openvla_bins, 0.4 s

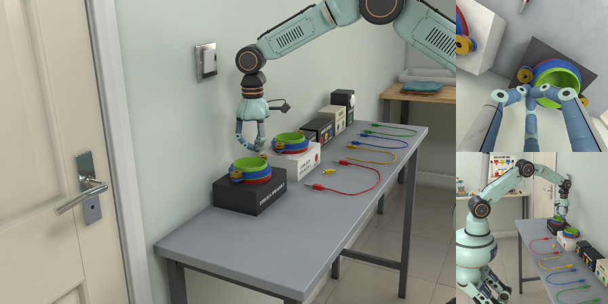R 75 -11 1326, 5 94 33, -56 30 -77, 0, tips 0 -10 147, 6 1 138, -6 1 138. Base. Camera 566, -5 -94 -33

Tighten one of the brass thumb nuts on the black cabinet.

103 136 96 133 216 158 0 128 128 128 128 128 128 128 128 128 128 128 128
